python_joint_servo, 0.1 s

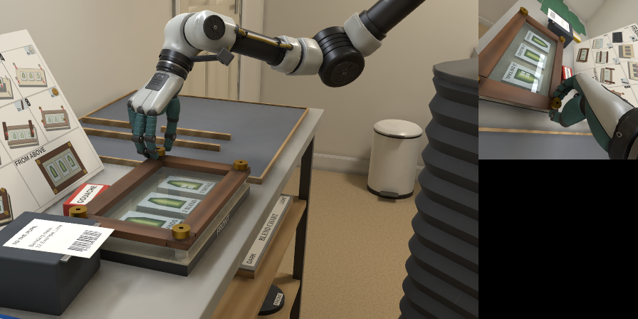R joints 23 34 84 48 -74 -27, 533 -411 70, -1 -1 -100, 92 39 -1, 31, tips 15 24 124, 24 69 125, 7 70 125, -10 41 65, -21 40 59. Torso joints 389. Base. Camera 988 506 434, -53 -77 -35, -83 56 3
arm.servo_j([0.406, 0.590, 1.468, 0.836, -1.298, -0.463])
arm.gripper.move(0.031)
arm.move_thumb(0.015, 0.024, 0.124)
arm.move_index(0.024, 0.069, 0.125)
arm.move_middle(0.007, 0.070, 0.125)
arm.move_ring(-0.010, 0.041, 0.065)
arm.move_little(-0.021, 0.040, 0.059)
torso.move(0.389)
base.move(0.000, 0.000, 0.000)

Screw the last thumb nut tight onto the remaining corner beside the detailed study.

arm.servo_j([0.583, 0.594, 1.215, 1.050, -1.486, -0.993])
arm.gripper.move(0.032)
arm.move_index(0.024, 0.070, 0.125)
arm.move_ring(-0.010, 0.040, 0.066)
arm.move_little(-0.022, 0.040, 0.058)
